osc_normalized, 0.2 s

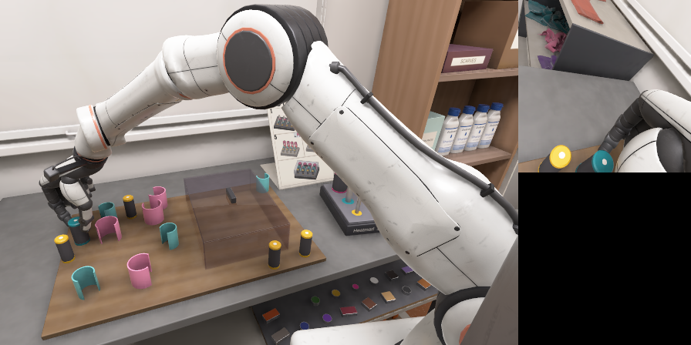R 538 633 70, -1 0 -100, 50 87 0, 14, tips 22 41 176, 22 91 178, 9 62 98, -14 57 87, -30 56 78. Base. Camera -115 283 540, 87 -12 -47, -13 -99 2

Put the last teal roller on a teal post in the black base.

[0.000, 0.000, 0.000, 0.000, 0.000, 0.000, 1.00, 0.000, 0.000, 0.000, 0.000, 0.000, 0.000, 0.001, 0.001, -0.017, 0.001, 0.006, -0.016, -0.004, 0.006, -0.017, 0.000, 0.000, 0.000]
